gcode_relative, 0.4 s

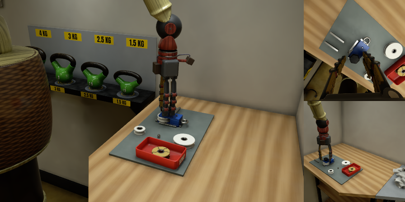R 402 -451 919, 0 0 -100, -62 -78 0, 60. Base. Camera -324 -907 1303, 75 53 -39, 59 -81 2

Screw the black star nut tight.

G91 G1 X-5.7 Y1.4 Z38.1 A-2.6 B-5.4 C3.1 S100.2
